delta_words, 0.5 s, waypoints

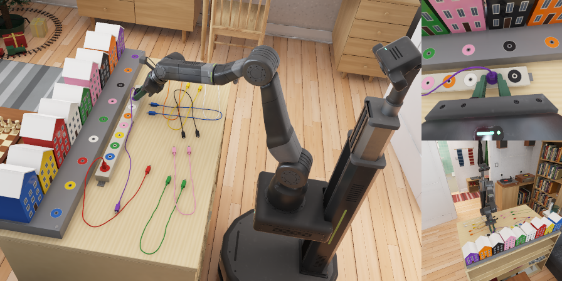R -215 1046 1302, -63 77 10, 14 0 99, 24. Base. Camera 1962, 5 70 71, 100 -7 0

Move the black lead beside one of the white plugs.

R right 58 up 36 away 7 tipnear 6 cw 7 tipright 5 B500500500
